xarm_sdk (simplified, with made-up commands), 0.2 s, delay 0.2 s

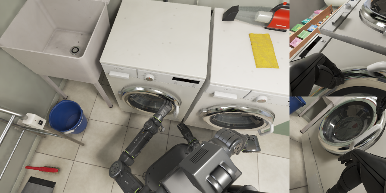R 265 -220 282, 42 -20 -89, 90 -6 44, 81, tips 13 -10 103, 18 89 104, 3 90 105, -10 89 102, -23 86 87. L 425 -203 551, 47 -73 -49, 18 63 -76, 0, tips 12 -33 105, 18 -40 105, 4 -36 102, -9 -35 98, -22 -42 91. Camera 170 155 1579, 35 -23 -91, -61 -79 -3
right.set_servo_cartesian([264.5, -220.5, 281.6, 153.9, 8.8, 82.1])
right.set_gripper_position(850)
right.move_thumb(12.7, -10.4, 103.3)
right.move_index(17.7, 89.0, 104.3)
right.move_middle(3.1, 89.9, 105.5)
right.move_ring(-10.2, 89.5, 101.8)
right.move_little(-23.3, 86.5, 86.5)
left.set_servo_cartesian([425.3, -203.0, 551.4, -123.0, 25.2, -162.5])
left.set_gripper_position(0)
left.move_thumb(12.4, -32.8, 104.8)
left.move_index(17.7, -40.3, 104.8)
left.move_middle(3.9, -36.3, 102.2)
left.move_ring(-9.1, -34.7, 98.2)
left.move_little(-22.2, -41.5, 91.0)

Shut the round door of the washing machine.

right.set_servo_cartesian([264.2, -221.6, 281.2, 154.0, 8.7, 82.1])
right.move_thumb(12.8, -10.2, 103.5)
right.move_index(17.6, 88.8, 104.3)
right.move_middle(3.2, 89.5, 105.4)
right.move_ring(-10.1, 89.7, 101.8)
right.move_little(-23.5, 88.3, 86.1)
left.set_servo_cartesian([438.5, -217.6, 548.0, -123.6, 24.9, -163.0])
left.set_gripper_position(2)
left.move_thumb(13.0, -38.4, 103.1)
left.move_index(17.6, -39.9, 104.4)
left.move_middle(3.6, -40.2, 104.5)
left.move_ring(-10.4, -42.0, 102.3)
left.move_little(-23.2, -44.1, 92.0)
